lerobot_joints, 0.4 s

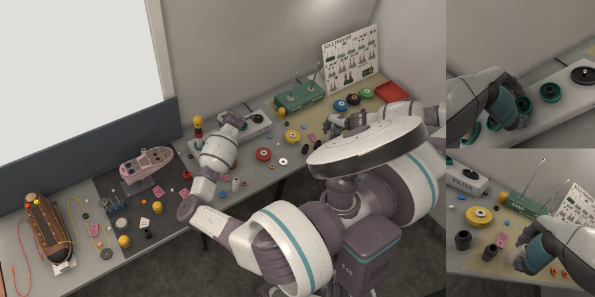R joints 30 91 -51 117 24 -36 81, 505 -541 71, 0 0 -100, 97 -25 0, 29, tips 22 33 153, 34 82 155, 9 81 154. L joints 63 13 -57 84 16 -73 57, 788 -96 77, 0 -11 -99, -100 0 0, 52, tips 22 -21 153, 34 -94 155, 9 -93 154. Torso joints 512. Base. Camera -110 476 1403, 50 -30 -81, -51 -86 1
{"right_j1.pos": 29.9, "right_j2.pos": 91.5, "right_j3.pos": -51.2, "right_j4.pos": 116.6, "right_j5.pos": 24.2, "right_j6.pos": -36.5, "right_j7.pos": 80.6, "right_grip.pos": 24, "right_thumb_x.pos": 21.5, "right_thumb_y.pos": 32.5, "right_thumb_z.pos": 153.1, "right_index_x.pos": 33.5, "right_index_y.pos": 81.5, "right_index_z.pos": 154.6, "right_middle_x.pos": 9.2, "right_middle_y.pos": 81.5, "right_middle_z.pos": 154.2, "left_j1.pos": 62.8, "left_j2.pos": 13.0, "left_j3.pos": -57.3, "left_j4.pos": 84.0, "left_j5.pos": 16.4, "left_j6.pos": -72.7, "left_j7.pos": 57.3, "left_grip.pos": 44, "left_thumb_x.pos": 22.4, "left_thumb_y.pos": -20.7, "left_thumb_z.pos": 153.0, "left_index_x.pos": 34.1, "left_index_y.pos": -93.6, "left_index_z.pos": 154.5, "left_middle_x.pos": 9.1, "left_middle_y.pos": -93.0, "left_middle_z.pos": 154.4, "t1.pos": 511.7, "forward.pos": 0.0, "left.pos": 0.0, "turn_left.pos": 0.0}

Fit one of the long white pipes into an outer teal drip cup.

{"right_j1.pos": 29.9, "right_j2.pos": 91.5, "right_j3.pos": -51.2, "right_j4.pos": 116.6, "right_j5.pos": 24.1, "right_j6.pos": -36.5, "right_j7.pos": 80.7, "right_grip.pos": 9, "right_thumb_x.pos": 21.5, "right_thumb_y.pos": 37.9, "right_thumb_z.pos": 152.3, "right_index_x.pos": 33.7, "right_index_y.pos": 77.6, "right_index_z.pos": 153.9, "right_middle_x.pos": 9.2, "right_middle_y.pos": 78.5, "right_middle_z.pos": 153.6, "left_j1.pos": 65.0, "left_j2.pos": 14.0, "left_j3.pos": -57.0, "left_j4.pos": 87.1, "left_j5.pos": 19.0, "left_j6.pos": -76.0, "left_j7.pos": 55.8, "left_grip.pos": 53, "left_thumb_x.pos": 21.4, "left_thumb_y.pos": -16.8, "left_thumb_z.pos": 153.0, "left_index_x.pos": 34.1, "left_index_y.pos": -99.3, "left_index_z.pos": 154.5, "left_middle_x.pos": 9.2, "left_middle_y.pos": -98.9, "left_middle_z.pos": 154.5, "t1.pos": 511.7, "forward.pos": -0.1, "left.pos": 0.0, "turn_left.pos": 0.0}
